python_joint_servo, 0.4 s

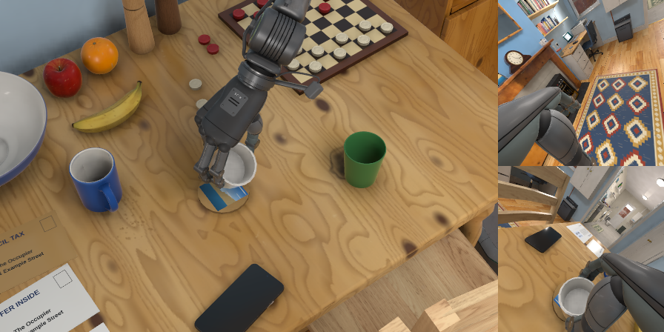R joints -9 61 81 39 -42 33, 468 -790 823, 2 -7 -100, 85 -52 5, 67, tips 18 12 148, 29 96 149, 8 98 149, -12 51 67, -26 49 61. L joints 38 16 101 13 -101 13, 729 265 1028, 0 0 -100, -100 0 0, 114, tips 18 13 147, 25 -124 148, 5 -124 149, -15 -125 145, -33 -123 122. Torso joints 811. Camera 1193 -583 1816, -59 -14 -80, -20 98 -3
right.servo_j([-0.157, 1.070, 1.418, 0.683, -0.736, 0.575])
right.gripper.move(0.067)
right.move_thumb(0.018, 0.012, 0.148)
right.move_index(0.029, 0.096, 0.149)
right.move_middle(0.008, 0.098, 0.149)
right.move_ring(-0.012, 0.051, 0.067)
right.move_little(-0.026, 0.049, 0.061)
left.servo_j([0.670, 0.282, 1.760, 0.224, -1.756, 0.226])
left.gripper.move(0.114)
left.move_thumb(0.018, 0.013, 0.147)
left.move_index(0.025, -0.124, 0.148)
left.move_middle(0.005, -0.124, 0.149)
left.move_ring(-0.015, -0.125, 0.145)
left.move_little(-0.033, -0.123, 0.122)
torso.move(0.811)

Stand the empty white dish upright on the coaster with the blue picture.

right.servo_j([-0.117, 1.073, 1.141, 1.352, -0.548, 0.122])
right.gripper.move(0.052)
right.move_thumb(0.019, 0.030, 0.147)
right.move_index(0.028, 0.087, 0.148)
right.move_middle(0.007, 0.089, 0.147)
right.move_ring(-0.012, 0.051, 0.066)
right.move_little(-0.025, 0.049, 0.061)
